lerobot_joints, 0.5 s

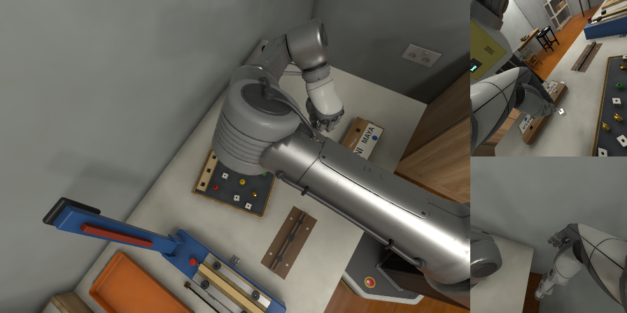R joints 108 49 -65 88 -100 92 -118, 624 -41 461, 0 0 -100, 100 0 0, 104, tips 9 -10 133, 25 112 135, 7 113 135, -11 113 131. L joints 95 42 -109 88 -48 91 37, 477 131 143, -8 3 -100, 97 -22 -8, 0, tips 17 -41 135, 17 -59 136, 7 -47 77, -11 -44 69. Torso joints 708. Camera 331 442 778, 34 -12 -93, -63 -77 -13
{"right_j1.pos": 107.7, "right_j2.pos": 48.6, "right_j3.pos": -64.8, "right_j4.pos": 87.5, "right_j5.pos": -100.0, "right_j6.pos": 92.1, "right_j7.pos": -118.3, "right_grip.pos": 100, "right_thumb_x.pos": 8.8, "right_thumb_y.pos": -10.0, "right_thumb_z.pos": 133.1, "right_index_x.pos": 24.9, "right_index_y.pos": 112.3, "right_index_z.pos": 134.9, "right_middle_x.pos": 6.5, "right_middle_y.pos": 112.7, "right_middle_z.pos": 135.3, "right_ring_x.pos": -11.4, "right_ring_y.pos": 113.1, "right_ring_z.pos": 131.3, "left_j1.pos": 94.9, "left_j2.pos": 42.2, "left_j3.pos": -108.7, "left_j4.pos": 88.0, "left_j5.pos": -47.8, "left_j6.pos": 91.2, "left_j7.pos": 37.3, "left_grip.pos": 0, "left_thumb_x.pos": 17.0, "left_thumb_y.pos": -41.4, "left_thumb_z.pos": 134.7, "left_index_x.pos": 17.5, "left_index_y.pos": -58.7, "left_index_z.pos": 136.0, "left_middle_x.pos": 7.0, "left_middle_y.pos": -46.8, "left_middle_z.pos": 77.0, "left_ring_x.pos": -11.0, "left_ring_y.pos": -44.2, "left_ring_z.pos": 68.5, "t1.pos": 708.5}

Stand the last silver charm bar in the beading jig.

{"right_j1.pos": 107.7, "right_j2.pos": 48.7, "right_j3.pos": -64.8, "right_j4.pos": 87.5, "right_j5.pos": -100.0, "right_j6.pos": 92.1, "right_j7.pos": -118.3, "right_grip.pos": 100, "right_thumb_x.pos": 8.8, "right_thumb_y.pos": -9.9, "right_thumb_z.pos": 133.1, "right_index_x.pos": 24.9, "right_index_y.pos": 112.2, "right_index_z.pos": 134.9, "right_middle_x.pos": 6.5, "right_middle_y.pos": 112.7, "right_middle_z.pos": 135.4, "right_ring_x.pos": -11.4, "right_ring_y.pos": 113.1, "right_ring_z.pos": 131.4, "left_j1.pos": 94.4, "left_j2.pos": 35.2, "left_j3.pos": -106.2, "left_j4.pos": 91.8, "left_j5.pos": -38.9, "left_j6.pos": 75.7, "left_j7.pos": 58.6, "left_grip.pos": 0, "left_thumb_x.pos": 17.0, "left_thumb_y.pos": -43.9, "left_thumb_z.pos": 134.0, "left_index_x.pos": 17.6, "left_index_y.pos": -56.0, "left_index_z.pos": 135.2, "left_middle_x.pos": 6.9, "left_middle_y.pos": -46.7, "left_middle_z.pos": 77.7, "left_ring_x.pos": -11.0, "left_ring_y.pos": -44.2, "left_ring_z.pos": 68.5, "t1.pos": 708.6}
